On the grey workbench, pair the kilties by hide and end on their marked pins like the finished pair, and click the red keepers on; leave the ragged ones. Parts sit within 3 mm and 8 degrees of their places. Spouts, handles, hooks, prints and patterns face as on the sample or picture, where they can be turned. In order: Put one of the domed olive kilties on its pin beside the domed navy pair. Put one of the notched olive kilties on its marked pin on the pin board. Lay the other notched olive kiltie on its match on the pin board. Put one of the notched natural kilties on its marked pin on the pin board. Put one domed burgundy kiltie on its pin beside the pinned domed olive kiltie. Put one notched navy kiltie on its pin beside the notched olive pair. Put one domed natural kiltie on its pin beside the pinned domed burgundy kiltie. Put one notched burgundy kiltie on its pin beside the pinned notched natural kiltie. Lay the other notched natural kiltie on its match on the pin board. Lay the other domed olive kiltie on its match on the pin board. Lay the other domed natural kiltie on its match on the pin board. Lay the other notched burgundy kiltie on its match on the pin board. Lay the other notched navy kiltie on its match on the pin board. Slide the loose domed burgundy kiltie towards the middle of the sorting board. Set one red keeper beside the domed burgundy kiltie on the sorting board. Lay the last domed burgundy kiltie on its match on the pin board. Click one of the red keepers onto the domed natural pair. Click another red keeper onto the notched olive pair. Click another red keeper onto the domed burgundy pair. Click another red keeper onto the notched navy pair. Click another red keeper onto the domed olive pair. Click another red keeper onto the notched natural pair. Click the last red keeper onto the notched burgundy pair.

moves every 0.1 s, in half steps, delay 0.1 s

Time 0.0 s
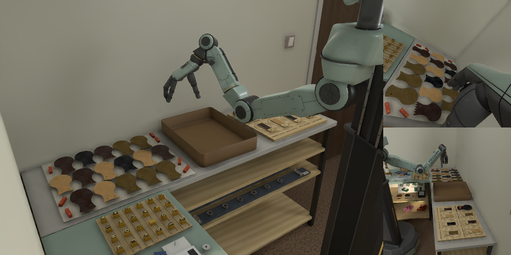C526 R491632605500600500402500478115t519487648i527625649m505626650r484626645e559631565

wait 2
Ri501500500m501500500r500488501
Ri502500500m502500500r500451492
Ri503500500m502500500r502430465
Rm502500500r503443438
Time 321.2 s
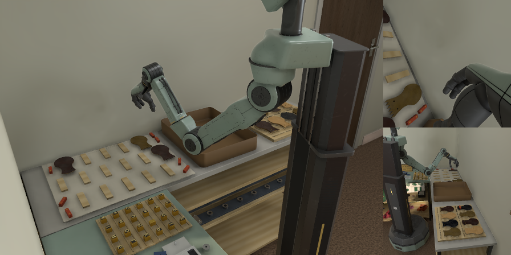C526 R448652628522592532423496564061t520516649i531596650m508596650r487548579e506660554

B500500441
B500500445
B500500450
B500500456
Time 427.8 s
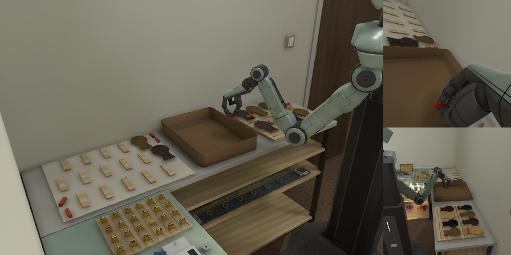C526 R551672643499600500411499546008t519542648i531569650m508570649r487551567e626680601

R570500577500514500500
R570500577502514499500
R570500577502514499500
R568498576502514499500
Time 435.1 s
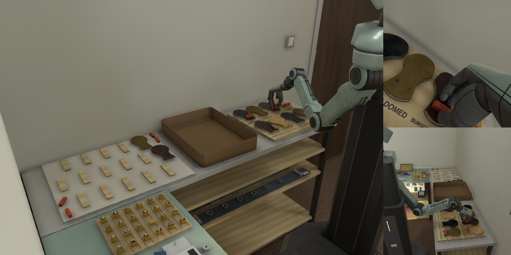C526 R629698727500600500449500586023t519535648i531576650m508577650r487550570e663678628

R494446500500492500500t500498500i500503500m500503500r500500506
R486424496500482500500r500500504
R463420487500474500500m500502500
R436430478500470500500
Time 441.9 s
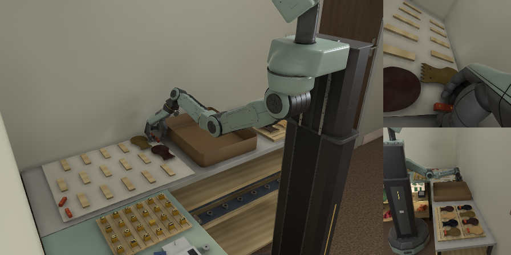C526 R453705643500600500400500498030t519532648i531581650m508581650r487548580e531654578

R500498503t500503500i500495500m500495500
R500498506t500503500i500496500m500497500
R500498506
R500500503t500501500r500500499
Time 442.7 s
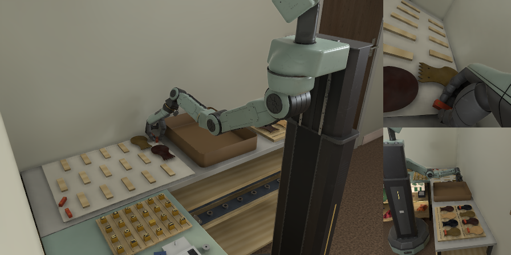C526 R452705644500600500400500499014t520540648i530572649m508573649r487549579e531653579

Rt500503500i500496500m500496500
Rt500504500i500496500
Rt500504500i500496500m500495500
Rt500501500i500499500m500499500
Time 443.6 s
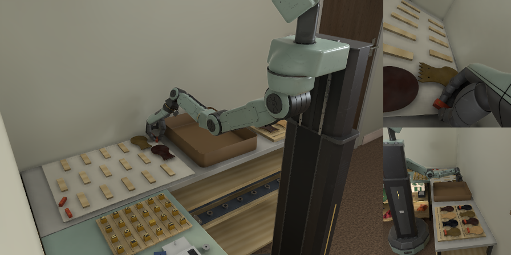C526 R452705644500600500400500499009t520542648i531570649m508570649r487549576e531653579

Rr500500497
Rt501518494r500500497
Rr500501497
R500498500
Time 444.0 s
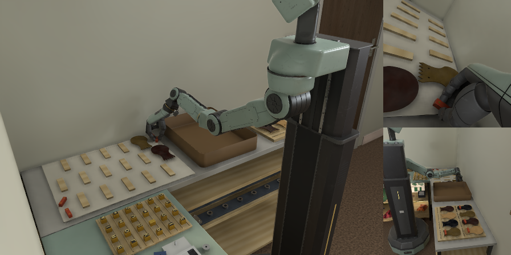C526 R452705644500600500400500499008t520542648i530570650m508570649r487549573e531653579

R500492500r500501497
R500480500
R502454499500502500500r500501498
R507428502500504500500
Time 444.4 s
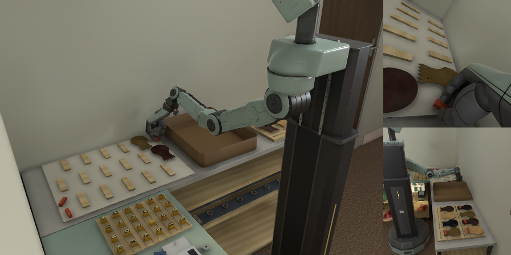C526 R452703644500600500400500499008t520542648i530570650m508570649r487550569e531652579

R521410506500508500500
R538406510500512500500
R560418517499512498500
R578436523499512498500
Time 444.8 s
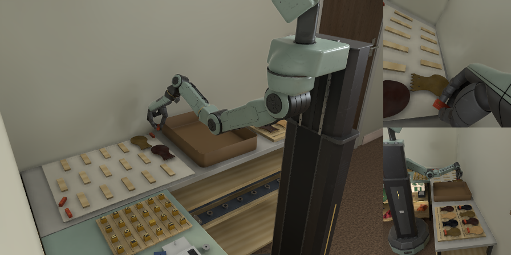C526 R457685646499600501400499505008t520542648i530570650m508570649r487551568e532653580

R590454528499512498500
R600468530499512498500
R603480530499512498500
R606490530497512500500
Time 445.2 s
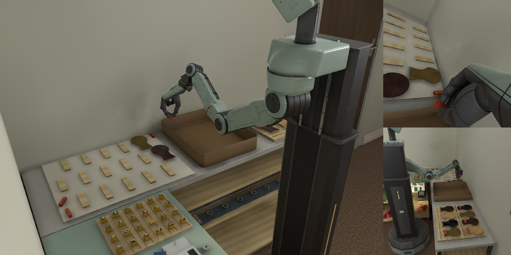C526 R473674651500600501401500513008t520542648i530570650m508570649r487551568e541655583

R606498530497512500500
R604498532500512500500
R604500532502512499500
R604500529499512498500
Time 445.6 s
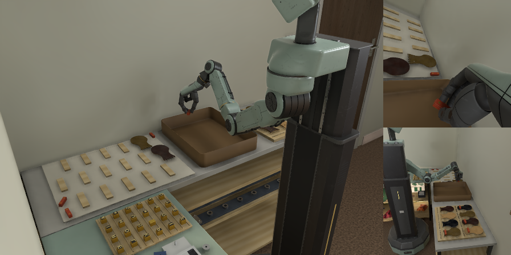C526 R499672659499600500403499523008t520542648i530570650m508570649r487551568e554658586

R604500529499512498500
R603500530499512498500
R601500531500512500500
R593500528502510499500
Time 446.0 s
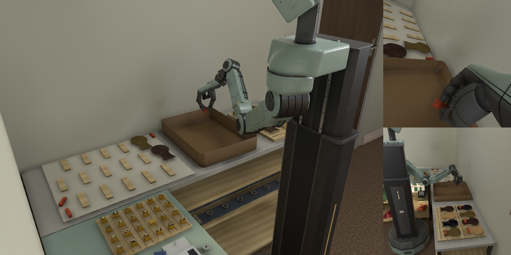C526 R522672665500600500405500533008t520542648i530570650m508570649r487551568e566659588

R576500521500508497500
R554498514499506498500
R525500507
R505500503
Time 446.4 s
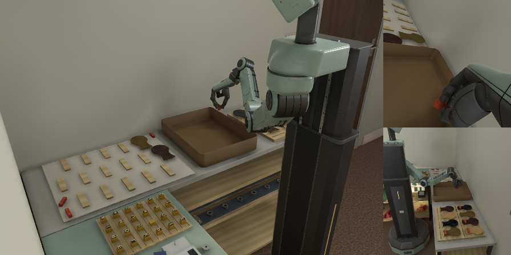C526 R538672670500600500408500538008t520542648i530569650m508570649r487551568e574658590

R500500500502500499500
hold
hold
B498500500
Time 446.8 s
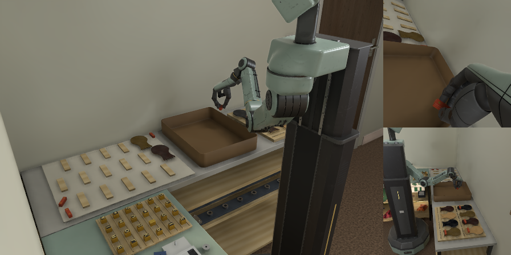C526 R540672671500600500408500539008t520542648i530569650m508570649r487551568e575658590

B489500499
R500500500 B475500497
B463500495
B459500494
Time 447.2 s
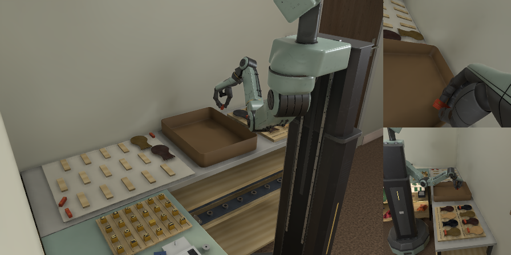C526 R544672674501600501408500539008t520542648i530570650m508570649r487551568e579658593

B464500494
B476500496
B490500497
B499500494
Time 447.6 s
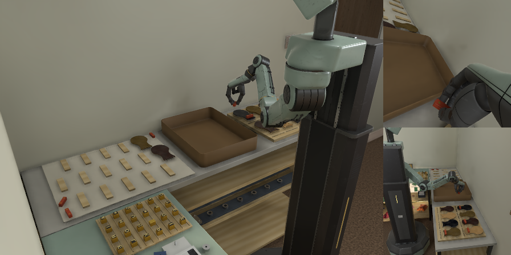C526 R561672683500600500409500541008t520542648i530569650m508570649r487551568e593658601

B502500485
B501500475
R507500502 B500500466
B500500457
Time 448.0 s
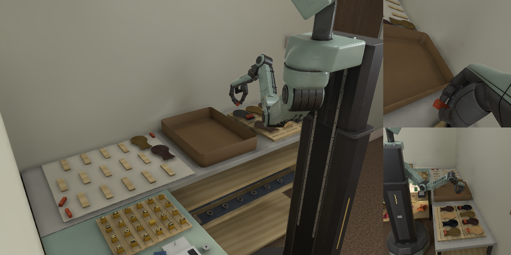C526 R565672685500600500410500544008t520542648i530570650m508570649r487551568e597658602

B500500450
B500500445
B500500441
R503500500 B500500438
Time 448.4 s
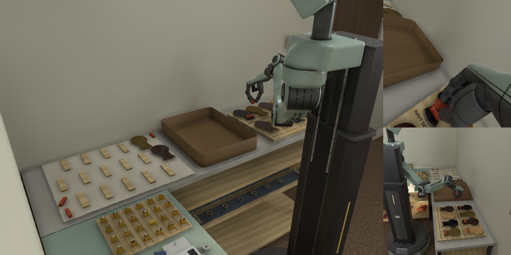C526 R592672690500600500418500557008t520542648i530569650m508570649r487551568e608658604

B500500438
R500500500500502500500 B500500439
B500500442
B500500446
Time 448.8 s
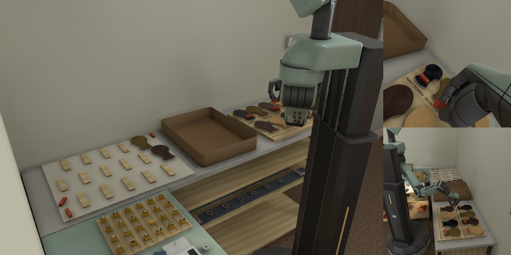C526 R623672692500600500431500573008t520542648i530569650m508570649r487551568e622658604

B500500452
B500500458
B500500467
R497498500 B500500476
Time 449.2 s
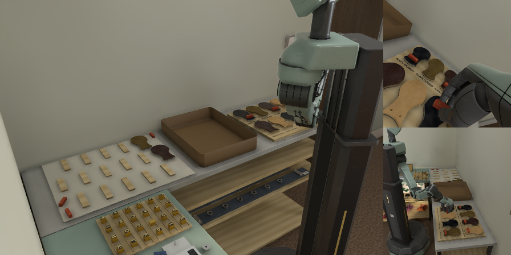C526 R648672688500600500443500582008t520542648i530569650m508570649r487551568e633658601

B499500486
R497500500500498500500
hold
hold
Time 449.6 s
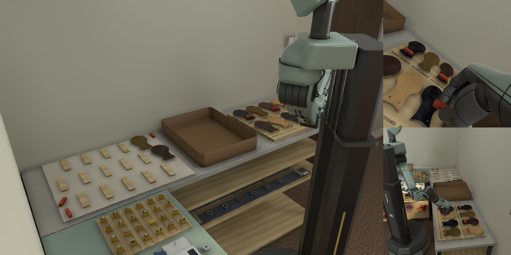C526 R656672687500600500447500585008t520542648i530569650m508570649r487551568e637658600

R497518500 B500500500
R494540500
R494560500
R497570500
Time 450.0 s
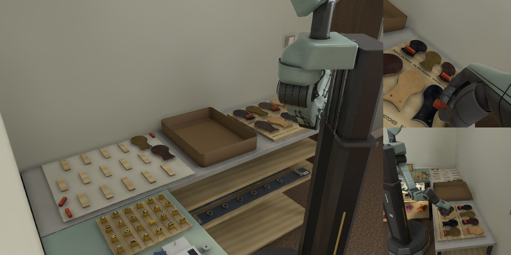C526 R655677687500600500447500585008t520542648i530569650m508570649r487551568e636660599

R498572501t501518494i499489496r499501499
R500564500500498500500
R500548500
R500532500
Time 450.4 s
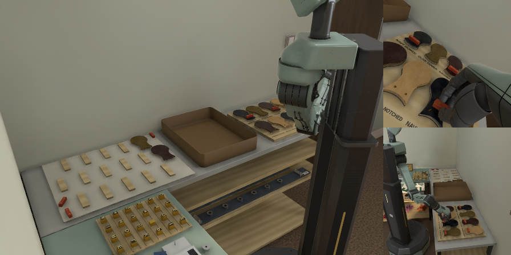C526 R654690687500600500446500584008t519542648i531569650m508570649r486552568e634665596

R500516500
hold
hold
hold
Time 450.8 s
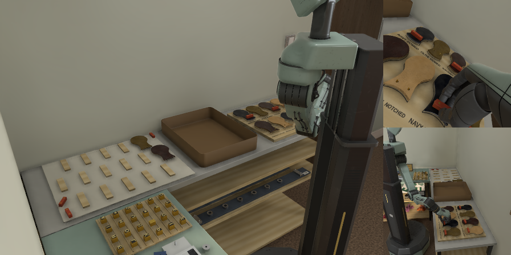C526 R655696687500600500446500584008t519542648i531569650m508570649r486552567e633666595

R500500497500506500500
R500502497500508500500
R500506500
R500510500500502500500
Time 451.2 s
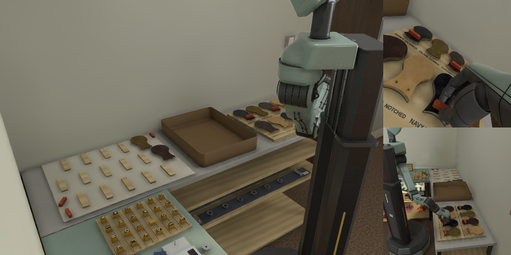C526 R655697686500600500449500586008t519542648i531569650m508570649r486552567e633667594

R500514500
R499512498
R499506498
hold
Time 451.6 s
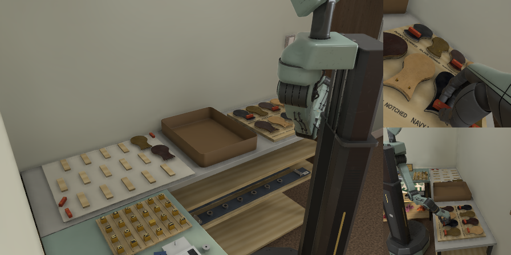C526 R655699686500600500449500586008t519542648i531568649m508570649r486552567e632668593

hold
R500510500
R500516500
hold
hold
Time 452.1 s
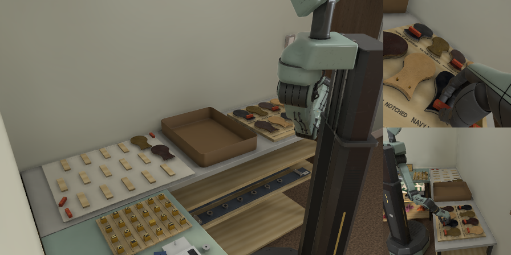C526 R655700686500600500449500586008t519542648i531568649m508569649r486552567e632668593

R500506500t503519494
R500498500
R500496500
R500496500
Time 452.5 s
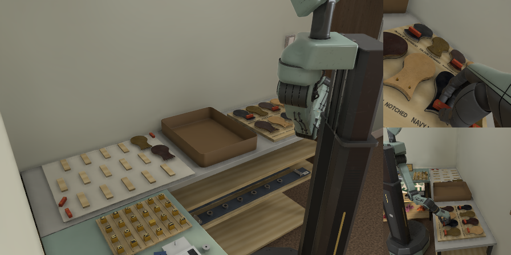C526 R655699686500600500449500586008t519541648i531568649m508569649r486552567e632668593

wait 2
Rt502510497i499495498m500496498
Rt499500500i500499500m500499500
Rt500499500i500501500m500501500
hold
Rt500500499i500501500m500501500
Ri500501500m500501500
Rt500498500i500502500m500502500
